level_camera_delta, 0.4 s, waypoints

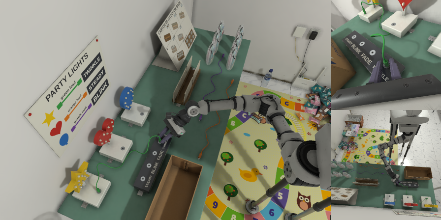R -17 1046 589, -67 64 -38, -50 0 87, 21. Base. Camera 1105, 0 80 59, 100 0 0

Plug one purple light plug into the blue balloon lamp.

R503497502500500500507 B500500500
